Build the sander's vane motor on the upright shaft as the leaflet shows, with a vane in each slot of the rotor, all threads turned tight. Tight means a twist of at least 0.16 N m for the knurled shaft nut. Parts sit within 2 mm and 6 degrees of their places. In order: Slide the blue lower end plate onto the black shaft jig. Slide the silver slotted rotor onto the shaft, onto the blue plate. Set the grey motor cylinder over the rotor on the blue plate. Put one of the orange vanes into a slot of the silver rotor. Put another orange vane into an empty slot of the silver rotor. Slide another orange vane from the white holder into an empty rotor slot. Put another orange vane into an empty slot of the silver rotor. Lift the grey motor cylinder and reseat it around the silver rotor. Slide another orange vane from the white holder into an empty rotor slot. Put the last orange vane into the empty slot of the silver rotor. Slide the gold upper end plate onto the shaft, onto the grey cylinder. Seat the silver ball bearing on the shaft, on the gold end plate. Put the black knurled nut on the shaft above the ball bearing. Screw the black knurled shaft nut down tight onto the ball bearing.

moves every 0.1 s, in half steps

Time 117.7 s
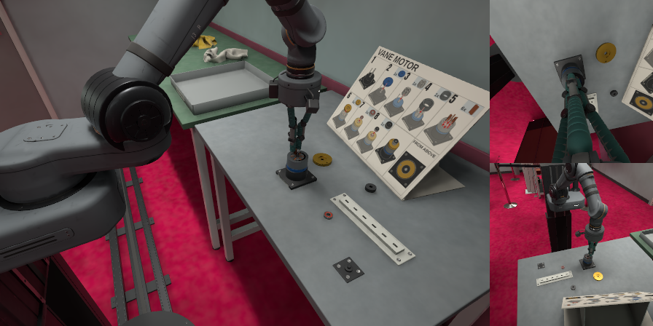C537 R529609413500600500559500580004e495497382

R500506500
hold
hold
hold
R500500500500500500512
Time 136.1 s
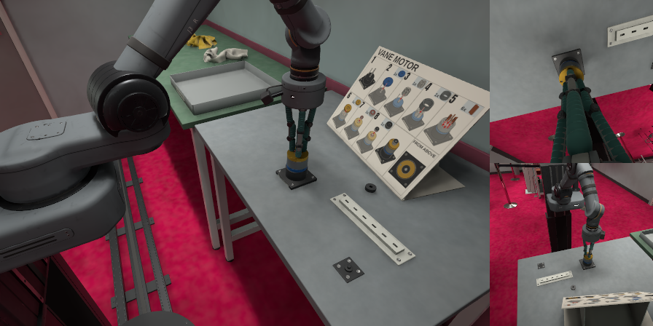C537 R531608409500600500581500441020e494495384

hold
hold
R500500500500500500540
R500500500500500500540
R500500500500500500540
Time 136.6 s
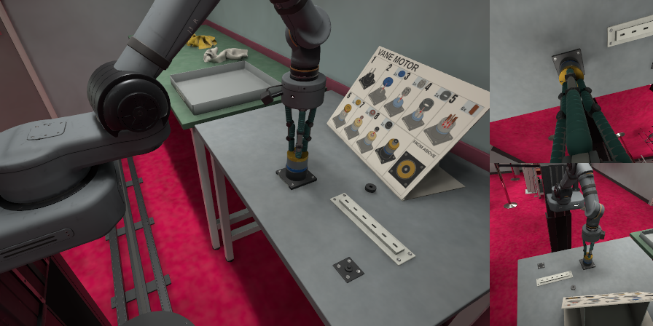C537 R531608409500600500581500441028e494495384

R500500500500500500539
hold
hold
hold
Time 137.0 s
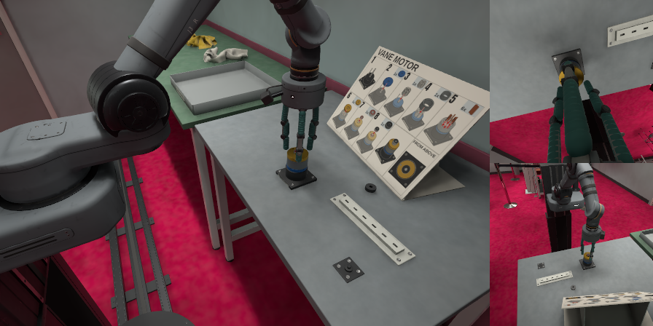C537 R531608409500600500581500441062e494495384

hold
R500494500
R500480500
R508470497
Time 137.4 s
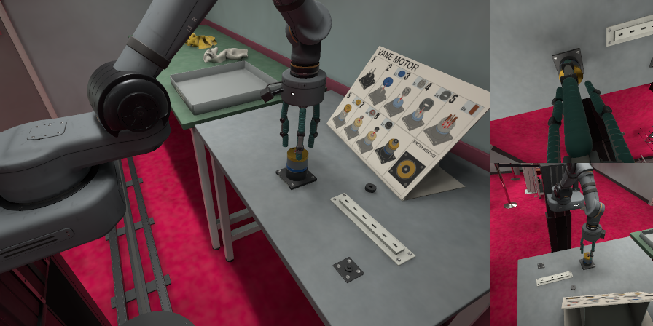C537 R531605409500600500581500441064e494494383

R527466490
R550476478
R576494466
R591512461
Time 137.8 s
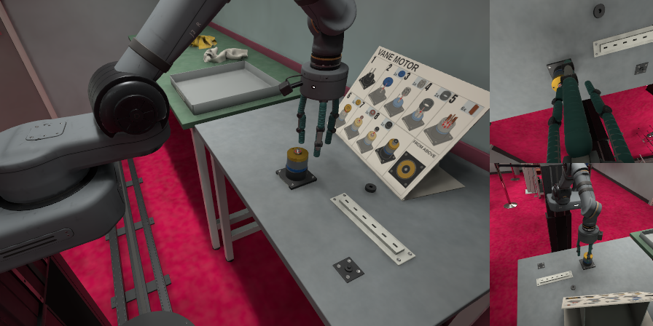C537 R541601405500600500581500441063e498496379

R597522460
R597528460
R595534460
R589542463
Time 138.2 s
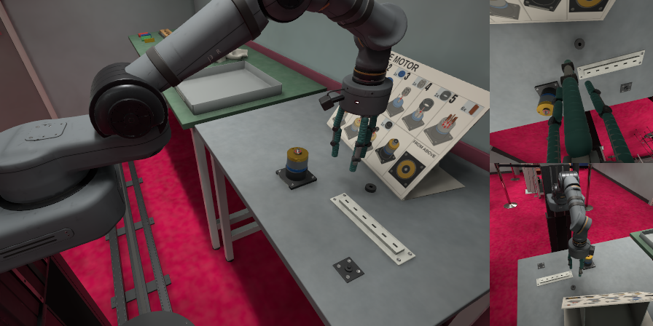C537 R564608395499600500581500441063e512511375

R578550468
R560552477
R535544487
R516530497
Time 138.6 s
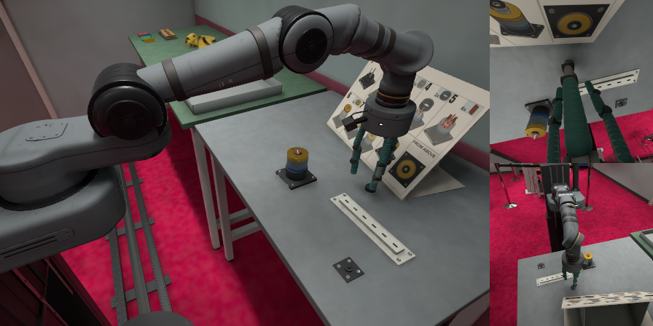C537 R574617390499600500581501441064e520530372

R506512502
hold
hold
hold
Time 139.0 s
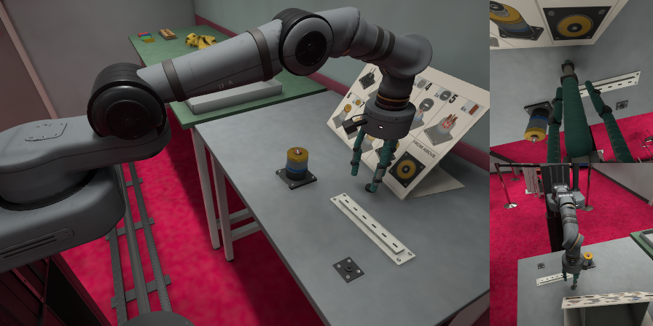C537 R575619390500600500581500441063e520531372

R500514502500500500508
R500526502
R502536500
R502538500
